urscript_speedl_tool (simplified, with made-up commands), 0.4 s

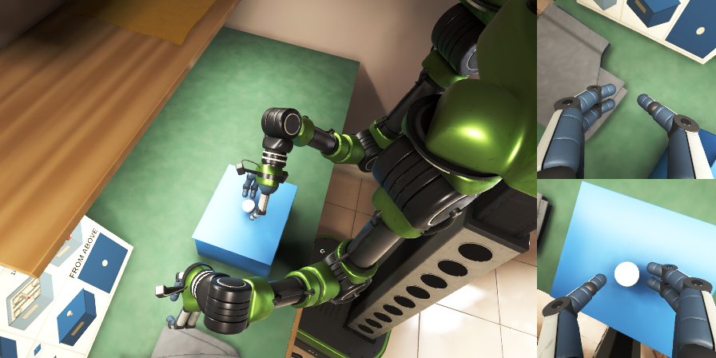R 22 788 474, -32 93 -17, -15 12 98, 55, tips 0 -37 145, 12 36 146, -12 35 146. L -135 793 206, -46 88 -11, -21 1 98, 30, tips 0 24 145, 12 -23 147, -12 -23 146. Base. Camera 934, 7 81 58, 100 -9 0

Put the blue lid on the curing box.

right: speedl(in_tool([-0.062, 0.018, -0.156, 0.00, 0.00, 0.00]), a=5)
right: rq_move(133)
right: set_thumb([0.000, 0.000, 0.000])
right: set_index([0.000, 0.000, 0.000])
right: set_middle([0.000, 0.000, 0.000])
left: speedl(in_tool([0.000, 0.000, 0.000, 0.00, 0.00, 0.00]), a=5)
left: rq_move(196)
left: set_thumb([0.000, 0.000, 0.000])
left: set_index([0.000, 0.000, 0.000])
left: set_middle([0.000, 0.000, 0.000])
set_base([0.000, 0.000, 0.000])
